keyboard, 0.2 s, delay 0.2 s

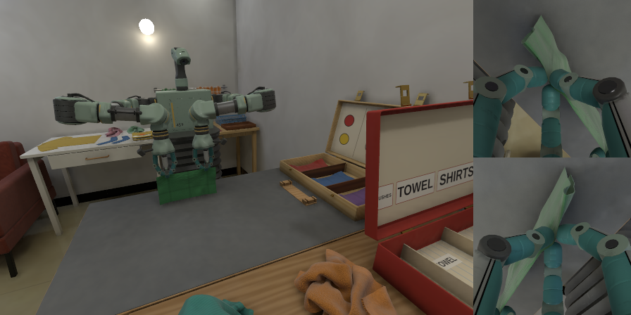R -296 357 807, 3 100 -6, -36 7 93, 5, tips 0 -7 146, 10 7 147, -10 7 147. L -146 357 865, 2 100 -7, 36 -7 -93, 5, tips 0 6 146, 10 -7 147, -10 -7 147. Base. Camera 484, -1 34 94, 100 3 0

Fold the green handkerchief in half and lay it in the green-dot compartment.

R> r2 s1 x3 L> r2 x4
